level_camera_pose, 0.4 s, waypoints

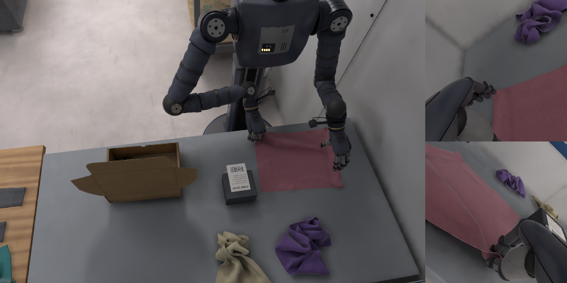R 230 1172 688, 5 99 -16, 31 -17 -94, 0, tips 17 42 124, 22 52 126, 7 47 125, -13 47 122, -27 49 109. L 505 1110 565, 1 100 -1, -36 1 93, 96, tips 15 10 124, 21 -104 125, 4 -104 126, -13 -104 121, -28 -99 105. Base. Camera 1196, 2 87 49, 100 -3 0
R558793422505599484531483406000t500500500i500500500m500500500r500500500l500500500 L626778391501600499464501593096t500500500i500500500m500500500r500500500l500500500 B500500500

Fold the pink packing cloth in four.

Rt502533482i497479490m497491495 L621787390501600499466502594096i500500501l499497498
